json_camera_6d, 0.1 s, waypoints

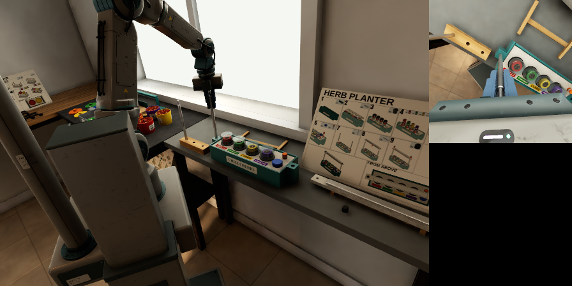R -12 -152 1069, 14 85 51, 98 -5 -18, 11. Base. Camera 624, -14 -86 -50
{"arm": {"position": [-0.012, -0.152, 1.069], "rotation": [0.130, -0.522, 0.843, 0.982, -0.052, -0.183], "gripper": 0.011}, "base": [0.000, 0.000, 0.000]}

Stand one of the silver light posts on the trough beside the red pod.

{"arm": {"position": [-0.010, -0.138, 1.077], "rotation": [0.129, -0.523, 0.843, 0.982, -0.053, -0.183], "gripper": 0.000}, "base": [0.000, 0.000, 0.000]}
